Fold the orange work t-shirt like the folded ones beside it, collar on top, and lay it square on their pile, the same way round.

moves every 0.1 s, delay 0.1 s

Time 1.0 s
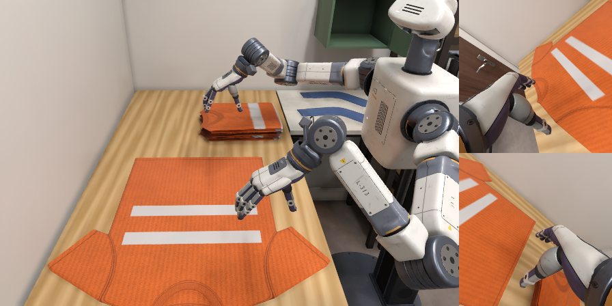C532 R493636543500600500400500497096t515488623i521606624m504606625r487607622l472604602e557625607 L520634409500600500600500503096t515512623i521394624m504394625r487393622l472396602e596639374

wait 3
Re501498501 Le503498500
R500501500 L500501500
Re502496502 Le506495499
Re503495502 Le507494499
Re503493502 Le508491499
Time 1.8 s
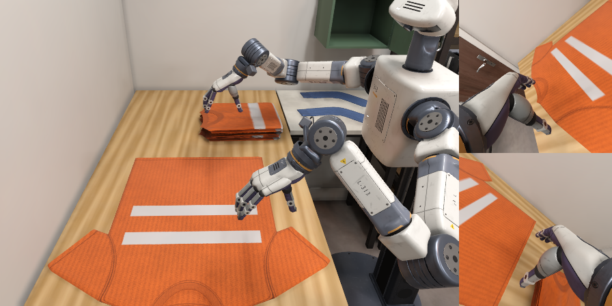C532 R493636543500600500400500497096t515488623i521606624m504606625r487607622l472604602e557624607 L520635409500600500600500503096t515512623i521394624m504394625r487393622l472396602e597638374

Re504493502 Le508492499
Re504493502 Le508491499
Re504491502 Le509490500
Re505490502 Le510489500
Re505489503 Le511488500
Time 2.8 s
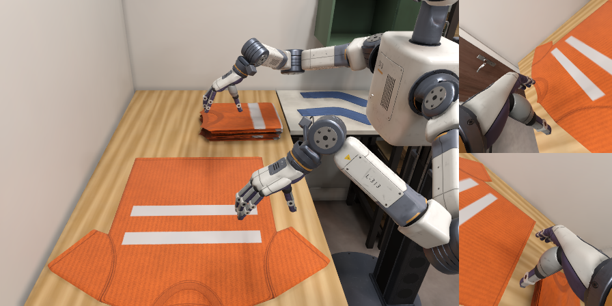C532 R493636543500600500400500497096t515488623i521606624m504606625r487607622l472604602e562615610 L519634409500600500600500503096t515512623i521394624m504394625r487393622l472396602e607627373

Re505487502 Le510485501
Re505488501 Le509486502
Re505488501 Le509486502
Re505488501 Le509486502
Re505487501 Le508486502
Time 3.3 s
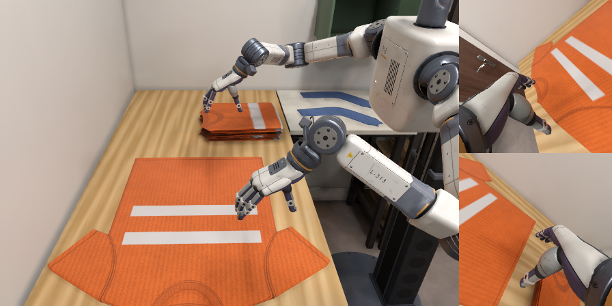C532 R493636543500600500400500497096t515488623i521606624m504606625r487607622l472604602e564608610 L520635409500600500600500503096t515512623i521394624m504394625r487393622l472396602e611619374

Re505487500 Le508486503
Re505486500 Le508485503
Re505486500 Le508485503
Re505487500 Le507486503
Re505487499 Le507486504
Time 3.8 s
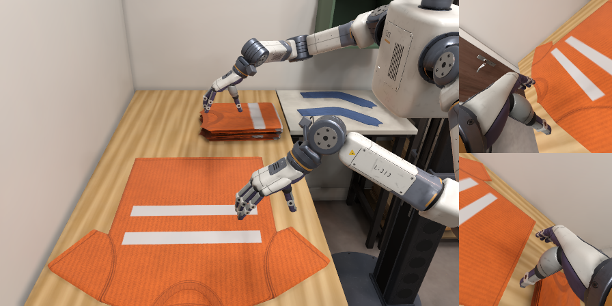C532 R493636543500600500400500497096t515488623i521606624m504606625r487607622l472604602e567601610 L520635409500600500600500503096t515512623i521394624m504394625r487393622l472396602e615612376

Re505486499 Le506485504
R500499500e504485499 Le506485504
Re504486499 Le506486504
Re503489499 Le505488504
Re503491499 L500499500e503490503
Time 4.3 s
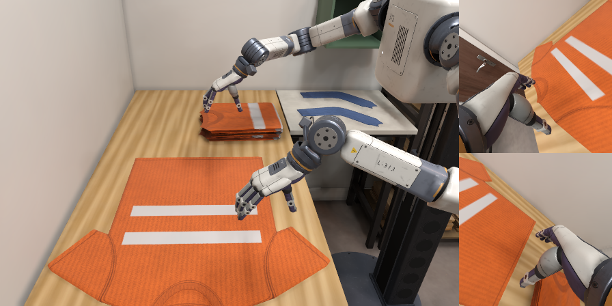C532 R493636543500600500400500497096t515488623i521606624m504606625r487607622l472604602e569593610 L519634409500600500600500503096t515512623i521394624m504394625r487393622l472396602e619603378

R500500500e502493499 Le503492502
Re502494499 Le502494502
hold
Re501496500 Le501496501
hold
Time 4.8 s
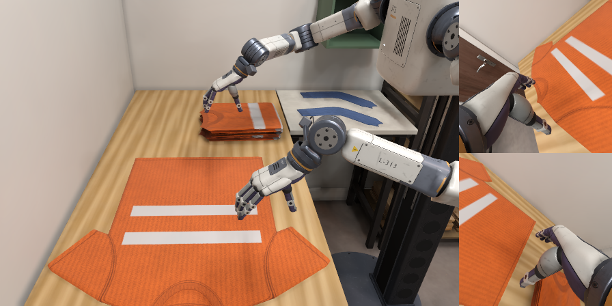C532 R493636543500600500400500497096t515488623i521606624m504606625r487607622l472604602e570591609 L520635409500600500600500503096t515512623i521394624m504394625r487393622l472396602e620601379

hold
hold
hold
R503505501t500505501i500495501m500494500r500494500l500496502 L504505502t500495501i500505501m500506500r500506500l500504502
R506511501t500512501i500488501m500488500r500488500l500491505 L508511505t500489501i500512501m500512500r500512500l500509505
R509517501t500512501i500486501m500488500r500488500 L512517507t500488501i500514501m500512500r500512500
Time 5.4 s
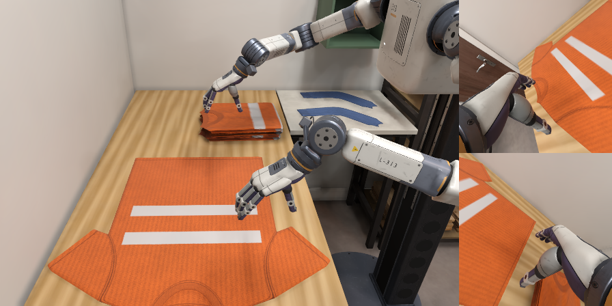C532 R493636543500600500400500497096t515489623i521604625m504605625r487605622l472603603e570590609 L520635409500600500600500503096t515511623i521396625m504395625r487395622l472397603e620600379

R510518501t500512500i500489500m500488500r500489500l500494503 L513519508t500488500i500511500m500512500r500512500l501506503
R512522502t500511501i500496501m500497500r500494500l501495502 L515523508t500489501i500504500m500503500r500506500l501505502
R513524502t500504500i500498500m500496500l501498501 L516525509t500496500i500502500m500504500r500504500l500502501
R514526502t500512500i500494500m500496500r500498500l500497501 L517527510t500488500i500506500m500504500l500503501
R514527502t501524497i500486499m500492499 L518528511t501476497i500513499m500508499
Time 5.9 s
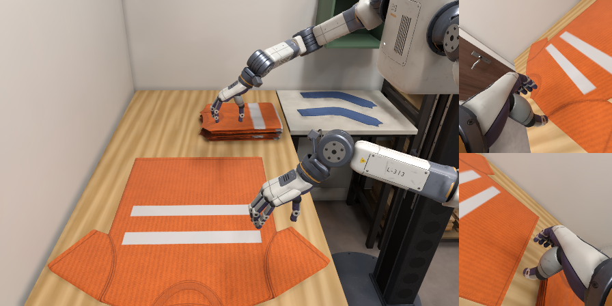C532 R499647544500600500400500497068t515507625i521589626m504591625r488590622l473593608e575595611 L527646413500600500600500503068t515493625i521411626m504409625r488410622l472407608e627603381

R515529502t500502500i500500499m500498500r500499500l500498501 L519529511t500496500i500503500m500502500
R516530503t500488500i500506500m500502500 L520530511t500512500i500495500m500498500
R516530503i500508500e511507502 L521531511i500492500
R516530503 L521531512
R515529502 L519530511
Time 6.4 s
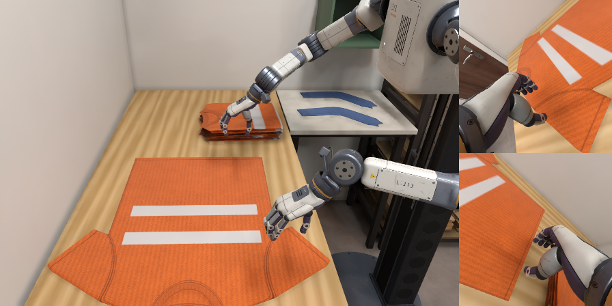C532 R507661545500600500400500497064t515508625i521588626m504588625r488589622l472591609e581600612 L537661419500600500600500503064t515492625i521413625m504412625r488411622l472409608e637608386

R515529502 L518529511
R513526502 L518528510
R513525502 L518527510
R512523502 L516524508
R511521502 L514521508
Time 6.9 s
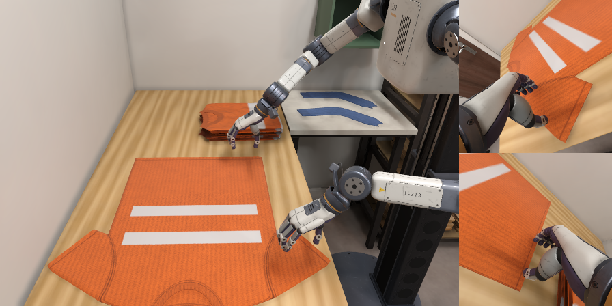C532 R514675546500600500400500497067t515506624i521588625m504588625r488589622l472590609e587604611 L546675424500600500600500503068t515495624i521412625m504412625r488411622l472409608e646612392

R509518501 L511518507
R508515501 L509515506
R505509500 L506509503
L503504501
R500500500
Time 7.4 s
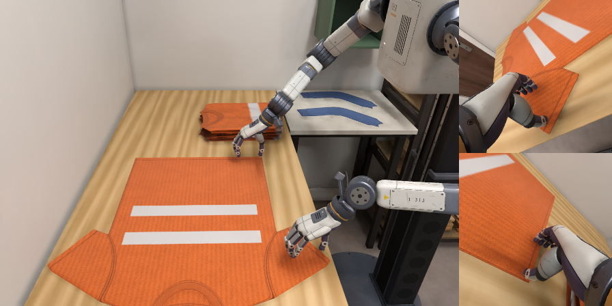C532 R518684547500600500400500497067t515506624i521588625m504588625r488589622l472590609e591607610 L552684427500600500600500503068t515495624i521412625m504412625r488411622l472409608e651614397

hold
hold
R500502500 L500502500
R500505500 L500505500
R500508500 L500508500
R500510500e498501497 L500509500
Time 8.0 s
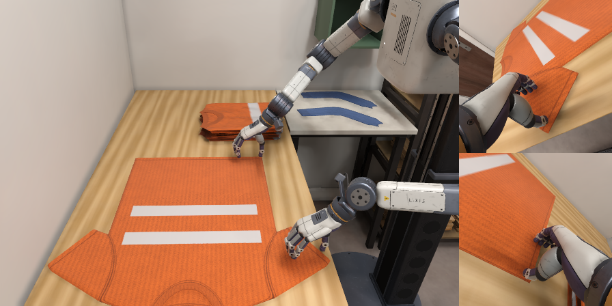C532 R518685547500600500400500497067t515506624i521588625m504588625r488589622l472590609e591608610 L552685427500600500600500503068t515495624i521412625m504412625r488411622l472409608e650615397

R501510500 L500510500
R500509500 L500510500
R500508500 L500509500
R500507500 L500507500
hold
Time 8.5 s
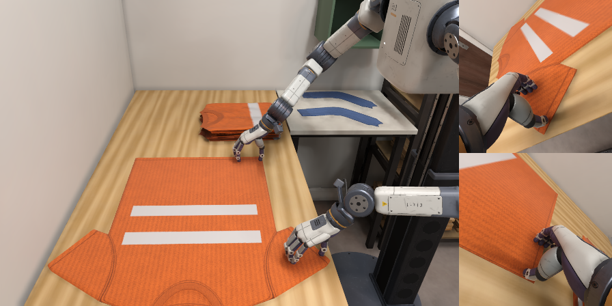C532 R518689547500600500400500497067t515506624i521588625m504588625r488589622l472590609e590609608 L552690427500600500600500503068t515495624i521412625m504412625r488411622l472409608e650616399

hold
Lt500499500
R500502500
Rt500506500i500495500m500495501r500495500l500495500 Lt500494500i500506500m500505500r500505500l500507501
hold
Ri500495500m500495500r500495500l500496500 Li500506500r500505500l500506500
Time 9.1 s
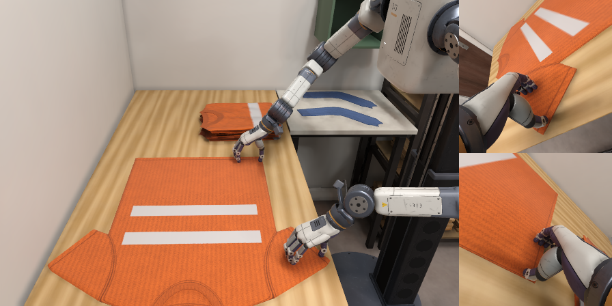C532 R518690547499600500400499497066t515506624i521587625m504587625r488587622l473589609e591609608 L552690427500600500600500503066t515494624i521413625m504413625r488412622l472411609e650616400

Rt500504500i500495500m500495500r500495500l500495500 Lt500495500i500505500m500505500r500505500l500504500
Rt500504500i500495500m500495500r500495500l500494500 Lt500495500i500505500r500505500l500504500
Rt500504500i500495500m500495500r500495500 Lt500495500i500505500m500505500r500505500l500505500
Rt500504500i500495500m500495500r500495500l500495500 Lt500495500i500505500m500504500r500505500l500504500
Rt500504500i500495500m500495500r500495500l500495500 Lt500495500i500505500m500504500r500505500l500504500
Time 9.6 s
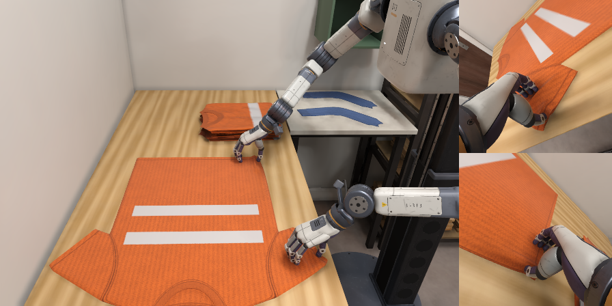C532 R518690547499600500400499497053t515513624i521580625m504581625r488579622l473580609e591609608 L551690427500600500600500503054t515488624i521420625m504420625r488421622l472421609e650616400

Rt500504500i500495500m500495500r500495500l500495500 Lt500495500i500505500m500504500r500505500l500505500
Rt500504500i500495500m500495500r500495500l500495500 Lt500495500i500505500m500504500r500505500
Rt500505500i500495500m500495500r500495500l500495500 Lt500495500i500505500m500504500r500505500l500505500
Rt500505500i500495500m500495500r500495500l500495500 Lt500495500i500505500m500504500r500505500l500505500
Rt500505500i500494500m500495500r500495500l500495500 Lt501495500i500505500m500504500r500505500l500505500
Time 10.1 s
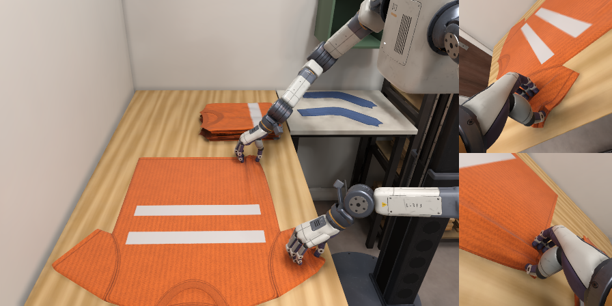C532 R518690547499600500400499497042t515517625i521574626m504574625r488571622l473572609e591609608 L551690427500600500600500503043t514483624i521426625m504425625r488429622l472428609e650616400

Rt500505500i500494500m500495500r500495500l500495500 Lt501495500i500505500m500504500r500505500l500505500
Rt500506500i500494500m500495500r500495500l500495500 Lt500495500i500505500m500504501r500505500l500505500
Rt500506500i500494500m500495500r500495500l500495500 Lt500495500i500506500m500504501r500505500l500505500
Rt500506500i500494500m500495500r500495500l500495500 Lt500495500i500506500m500505500r500505500l500506500
Rt500506500i500493500m500495500r500495500l500495500 Lt500495500i500506500m500506500r500505500l500506500
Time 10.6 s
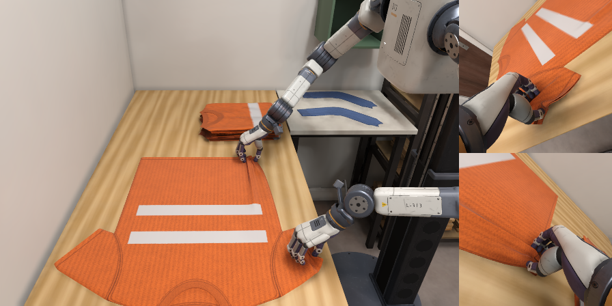C532 R518690547499600500400499497028t515524625i521567626m504566625r488563622l472564609e591609608 L551690427499600500600501503031t515477624i521431626m504431626r488437622l472436609e650616400

Rt500507499i500493499m500495500r500495500l500495500 Lt500494500i500507500m500506500r500505500l501506500
Rt500507499i500493499m500495500r500495500l500495500 Lt500494500i500507500m500505500r500505500l501506500
Rt500506500i500493500m500495500r500494500l500495500 Lt500494500i500508500m500506500r500505500l500506500
Rm500495500r500494500l500495500 Lt500494500i500508499m500506500r500505500l500506500
Rt500505500i500494500m500495500r500494500l500495500 Lt500494500i500509499m500506500r500505500l500506500
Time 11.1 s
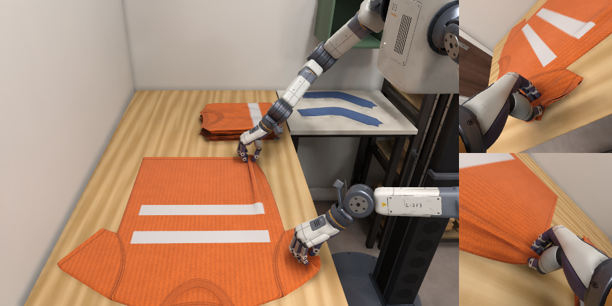C532 R518690547499600500400499497011t515532624i521558626m504559625r488555622l472556609e591609608 L551690427499600500600501503015t515470625i521440626m504439626r488445622l472445610e650616400

Rt500507500i500492499m500495500r500494500l500495500 Lt500494500i500508499m500506500r500506500
Rt500508499i500492498m500495500 Lt500493500i500507499m500506500r500505500
Rt500509499i500496499m500494500 Lt500492499i500507498m500506499
Rt500504499m500494500 Lt500496499m500507499
Rt500511497i499493498m500497498 Lt500494498i499503499m500505499
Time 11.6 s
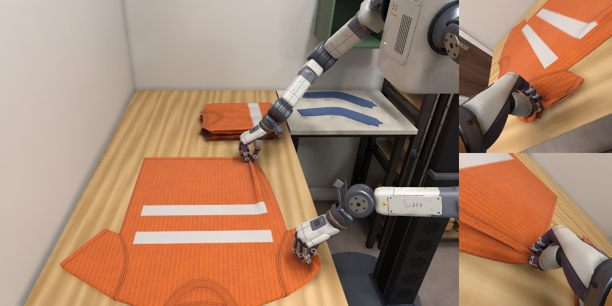C532 R518690547499600500400499497003t515534626i522553626m504553626r488548622l472549609e591609608 L551690427499600500600501503003t515465626i522448626m504447626r488452622l472451610e650616400

Rt502528489i498483493m501493495 Lt502479493i498510496m500505497
Rt505542479i497476489m501489493 Lt504464484i497518492m501508495
Rt506547473i496473486m501486492 Lt507453473i497525487m501512492
Ri495474487m501486493
Lm502512493
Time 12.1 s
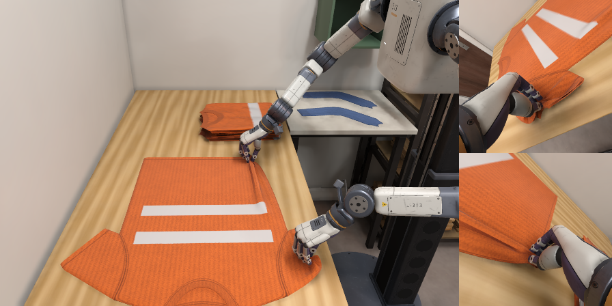C532 R518690547500600500400500497001t515536625i522552626m504552626r488547622l472549609e591609608 L552690427499600500600501503000t515463625i522448626m503448626r488453622l472451610e650616400

Lt506454474i496526487
Rt506547473i496473486
Rm504486493 Lm500512494
Li496527486
hold
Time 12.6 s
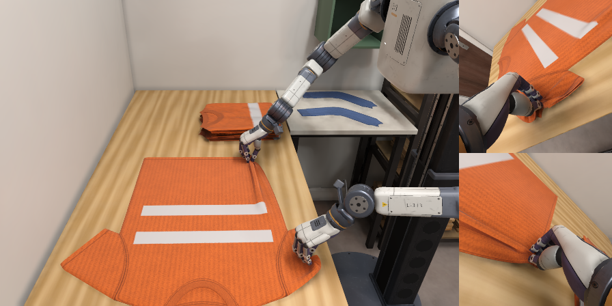C532 R518690547500600500400500497001t515536625i522552626m502552626r488547622l472549609e591609608 L552690427499600500600501503000t516462625i522447626m505449625r488453622l472451610e650616400

Lm501513493
Lt506454473i496528486
R501503500t505545475i496475487m502487493r500501500l500501500 Lt506456475i497526487m501511494r500499500l500499500
R502503500t502525489i498493496m501502498r498513502l496511503 L502503499t503475488i498511495m500500498r499491501l499494501
R504503500t500491499i499519501m501523501r498530502l497526503 L503503499t500506499i499488500m500487500r499479502l498477501
R504503501t499469500i499534500m501533500r498537499l502531501 L504503499t500523499i500475499m501475501r499472500l500470500
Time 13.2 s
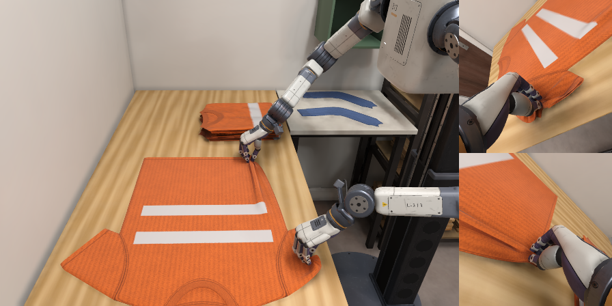C532 R519690546500600500400500497004t515539624i521557626m504559626r486561624l469562612e591609608 L552690427499600500600501503001t515461624i521444626m503444625r487443623l471443611e650616400

R504503501t500462500i500532499m501530499r501526498l503524498 L504503499t500528500i500475498m501478500r501481499
R503503501t500474499i500529496m501523497r502512498l501514497 L504502499t500526499i500476498m501479499
R503503500t500489498i500518495m500515497r502505499l501509497 L503502500t500517498i500485498m501486499r501494499l501495499
R503502501t500496499l501506498 L503502500m500490500
R504501501i499506499m500505500l502502500 L504501500t500497500i500500501m500498500r500500499l500502499
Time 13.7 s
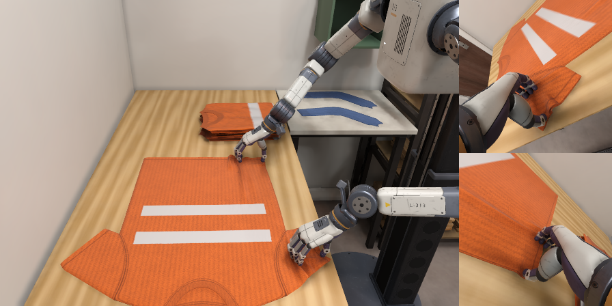C532 R521690547500600500400500497075t515505624i521595622m504595623r487589622l472590609e592609609 L554690427500600500600500503064t515494623i521413624m505416624r488421622l472418609e652616400

R504501501i499502501m500501501 L504501500t501477499i500512501m499506500r500502500l500503500
R503500500t499499500i500498501m500502501l500499500 L504501500t503462494i499521499m500512499
R503501500t500508501i500489503m500497502r500496500l500498500 L504501500t504457487i499524496m500514498
R503501500t500517500i500484502m500493501 L504501500t503473491i499518497m500512499r500505500l500504500
R504501501t501524499i500482501m500490501l499501499 L504501500t500493499i500509499m500509500r500509500l500509500
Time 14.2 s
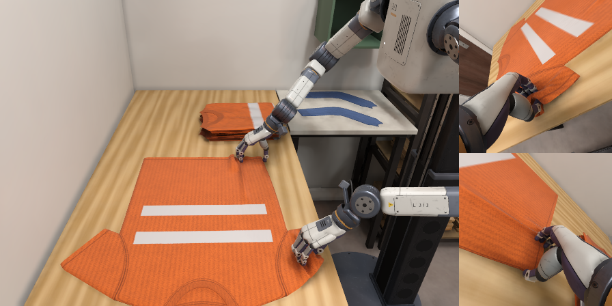C532 R522690547499600500400499497072t515507624i521591625m504596624r488587622l474585610e593609609 L556690427500600500600500503005t518452615i520436622m504428623r488423622l472421609e653615400

R505501501t501519498i500486500m500491500r500497500l499501499 L504500500t499507505i500503501m500505501r500510500l500510500
R505501501t500510499i500490500m500492500r500493500l499497499 L504501500t498510506i500502501r500508500l500509500
R504502500t500502500i500493500m500493500r500491500l499494498 L503501500t498510505i500501501m500501501r500506500l500506500
R504502500t500498501m500494501r500491500l499493498 L503501500t499508503r500505500l501505500
R504502500t500497501r500493500l499495499 L503501500t499506502i501499500m500501501
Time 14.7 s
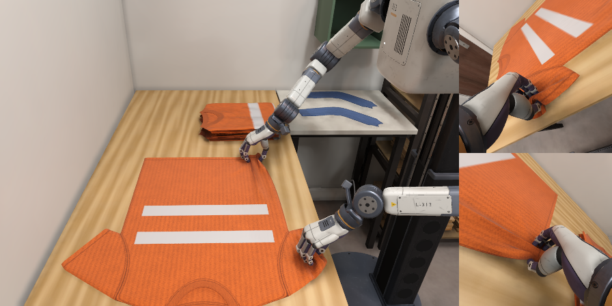C532 R524690547499600500400499497036t516527623i520574625m505582625r488578622l473578610e594609610 L557690427500600500600500503010t516461622i520437625m504435624r488436622l472435609e655615400

R505502500m500497501r500495500l500496500 Lt500505502r500502500
R505502500t499498500m500497500r500496500l500497500 Lt500504501i500499500l500501500
R504502500l500497500 Lt500503501r500501500
R504502501t500498500r500498500 Li500499501
R504502500 Lt500502501
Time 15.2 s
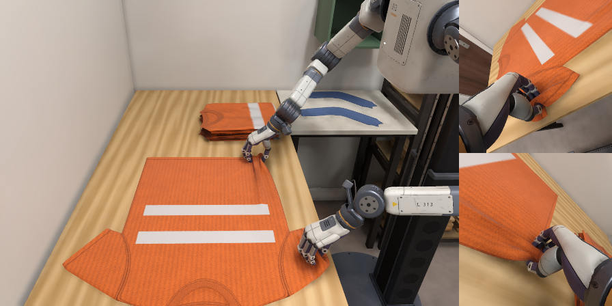C532 R526690547499600500400499497036t515524624i521573625m505578625r488570622l472572609e595609611 L558690427500600500600500503017t515467624i521436625m504435625r488439622l473437609e655614400

R504502500
Lr500501500l500501500
R502500500 L500500500
R501494500 L500495500
R500488500t500499500 L500488499
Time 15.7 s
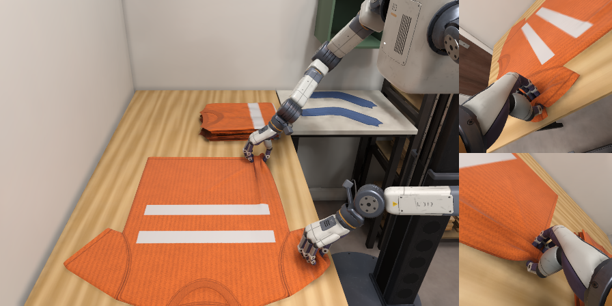C532 R527690547500600500400500497037t515523624i521572625m505578625r488570622l472572609e596609611 L558690427500600500600500503018t515468624i521435625m504435625r488440622l472438609e655614400

R498483500 L497481498
R498483500 L496481496t500509500i500494500m500493500r500490500l500488500
R499490500t500490500i501509500m499504500r500512500l500512500 L497488498t500517500i500486500m500485500r500483500l500485501
Rt500483500i501516500m499511500r500514501l501517500 Ll500487500
Rm500510500r500514500 L500500500r500489500l500490499
